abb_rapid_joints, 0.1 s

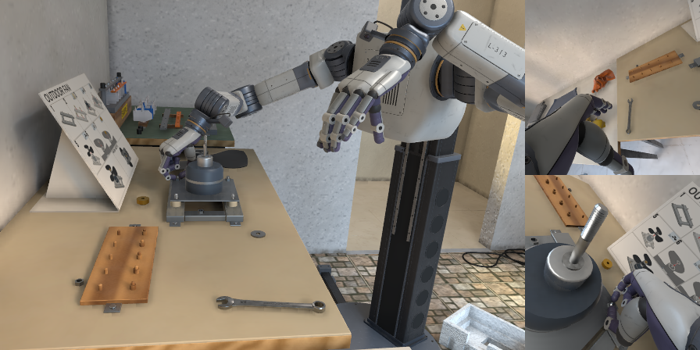R joints 51 44 -56 99 37 -69 46, 621 -213 31, 3 1 -100, 100 5 3, 1, tips 17 35 107, 18 58 108, 7 44 65, -10 42 58, -22 41 53. L joints 72 64 -47 112 68 -89 38, 544 315 257, 0 0 -100, -100 4 0, 96, tips 15 12 123, 21 -106 124, 4 -106 125, -13 -107 122, -28 -104 102. Torso joints 662. Base. Camera 1068 815 414, -55 -78 -31, -83 56 6
T_ROB_R: MoveAbsJ [50.6,43.8,-56.2,99.4,37.0,-69.4,45.5], vmax, fine, tool0;
T_ROB_R: g_MoveTo 1.0;
T_ROB_R: Set_thumb [16.5,35.3,106.6];
T_ROB_R: Set_index [18.4,58.5,108.4];
T_ROB_R: Set_middle [6.7,44.0,64.8];
T_ROB_R: Set_ring [-10.4,42.0,57.8];
T_ROB_R: Set_little [-21.8,41.0,52.8];
T_ROB_L: MoveAbsJ [71.9,64.1,-47.3,112.2,68.1,-88.6,37.5], vmax, fine, tool0;
T_ROB_L: g_MoveTo 96.0;
T_ROB_L: Set_thumb [15.1,12.0,123.1];
T_ROB_L: Set_index [21.1,-105.7,124.2];
T_ROB_L: Set_middle [4.0,-106.2,125.3];
T_ROB_L: Set_ring [-12.5,-106.9,121.5];
T_ROB_L: Set_little [-28.1,-104.4,102.2];
Set_torso [662.3];
Set_base [0.0,0.0,0.0];

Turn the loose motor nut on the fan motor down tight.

T_ROB_R: MoveAbsJ [50.0,42.0,-55.9,100.1,32.1,-74.6,53.4], vmax, fine, tool0;
T_ROB_R: g_MoveTo 0.0;
T_ROB_R: Set_thumb [21.7,61.8,86.1];
T_ROB_R: Set_index [24.5,32.5,86.9];
T_ROB_R: Set_middle [6.7,44.5,64.2];
T_ROB_R: Set_ring [-10.4,42.1,57.4];
T_ROB_R: Set_little [-21.5,41.0,52.8];
